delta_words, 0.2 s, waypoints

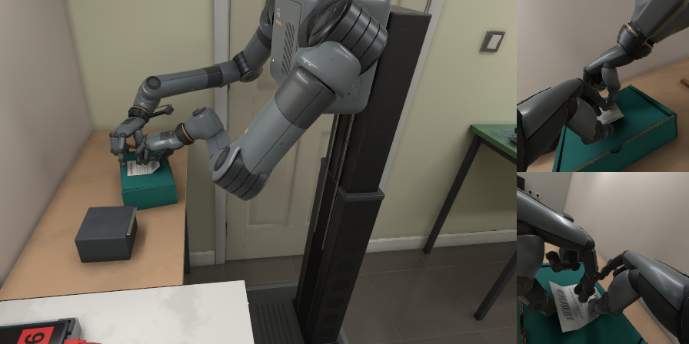R -352 531 868, 6 91 -42, -48 -34 -81, 27, tips 21 16 124, 26 75 125, 6 44 75, -13 40 67. L -288 531 884, -36 92 18, 91 29 30, 26, tips 17 -24 123, 25 -66 124, 6 -67 124, -13 -41 63. Base. Camera 626, 3 53 85, 100 -6 0

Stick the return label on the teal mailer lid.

R down 9 away 1 tipaway 0 open 9t492491500i500500500m500500500r500500500 L right 7 up 1 away 4 tipaway 5 cw 2 tipright 8 open 5t500505500i500500500m500499500r500500503 B500500500
